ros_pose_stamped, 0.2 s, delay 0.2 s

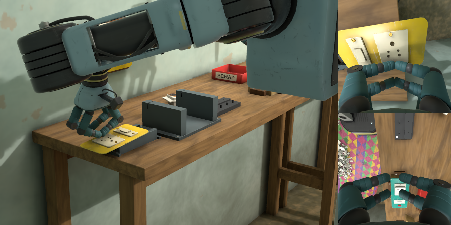R 393 -432 144, 0 0 -100, 100 0 0, 14, tips 19 -15 109, 19 15 109, -19 15 109, -19 -15 110. L 487 144 26, 11 -9 -99, 17 98 -7, 0, tips 19 7 109, 19 -6 109, -19 -5 107, -19 5 108. Base. Camera -312 898 434, 59 -75 -31, -79 -62 0
right_pose: {position: {x: 0.3931, y: -0.4316, z: 0.1443}, orientation: {x: 0.707, y: 0.708, z: -0.001, w: 0.002}}
right_gripper: {position: 0.0138}
right_thumb: {thumb_x: 0.0186, thumb_y: -0.0150, thumb_z: 0.1093}
right_index: {index_x: 0.0186, index_y: 0.0149, index_z: 0.1093}
right_middle: {middle_x: -0.0186, middle_y: 0.0151, middle_z: 0.1092}
right_ring: {ring_x: -0.0186, ring_y: -0.0154, ring_z: 0.1095}
left_pose: {position: {x: 0.4875, y: 0.1438, z: 0.0262}, orientation: {x: 0.082, y: 0.994, z: -0.041, w: 0.060}}
left_gripper: {position: 0.0000}
left_thumb: {thumb_x: 0.0186, thumb_y: 0.0067, thumb_z: 0.1085}
left_index: {index_x: 0.0186, index_y: -0.0056, index_z: 0.1087}
left_middle: {middle_x: -0.0186, middle_y: -0.0047, middle_z: 0.1073}
left_ring: {ring_x: -0.0186, ring_y: 0.0048, ring_z: 0.1078}
base: {forward: 0.0000, left: 0.0000, turn_left: 0.000}

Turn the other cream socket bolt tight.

right_pose: {position: {x: 0.3937, y: -0.4324, z: 0.1439}, orientation: {x: 0.707, y: 0.708, z: -0.001, w: 0.001}}
right_gripper: {position: 0.0134}
right_thumb: {thumb_x: 0.0186, thumb_y: -0.0150, thumb_z: 0.1092}
right_index: {index_x: 0.0186, index_y: 0.0150, index_z: 0.1092}
right_middle: {middle_x: -0.0186, middle_y: 0.0156, middle_z: 0.1094}
right_ring: {ring_x: -0.0186, ring_y: -0.0154, ring_z: 0.1096}
left_pose: {position: {x: 0.4864, y: 0.1373, z: 0.0257}, orientation: {x: 0.187, y: 0.979, z: -0.045, w: 0.062}}
left_thumb: {thumb_x: 0.0186, thumb_y: -0.0049, thumb_z: 0.0988}
left_index: {index_x: 0.0186, index_y: 0.0090, index_z: 0.0945}
left_middle: {middle_x: -0.0186, middle_y: 0.0101, middle_z: 0.0943}
left_ring: {ring_x: -0.0186, ring_y: -0.0094, ring_z: 0.0939}
base: {forward: 0.0000, left: -0.0001, turn_left: 0.000}
